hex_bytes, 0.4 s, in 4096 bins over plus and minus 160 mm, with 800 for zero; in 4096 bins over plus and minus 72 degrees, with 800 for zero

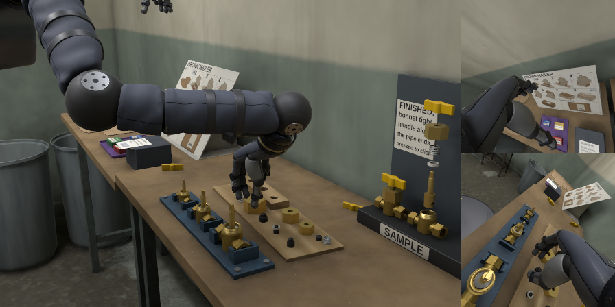R 26 370 897, -3 100 5, -46 -6 88, 30, tips 15 25 124, 24 69 125, 7 70 125, -10 40 66, -21 39 60. L -215 21 1491, 0 100 0, -48 0 -88, 96, tips 15 12 123, 21 -106 124, 4 -106 125, -13 -107 122, -28 -104 102. Base. Camera 448, -1 30 95, 100 3 0

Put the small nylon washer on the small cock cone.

6516158FD80480A6ADB0B800800800800800800800800800800800800800800800800800800800800800000800800800800800800800800800800800800800800800800800800
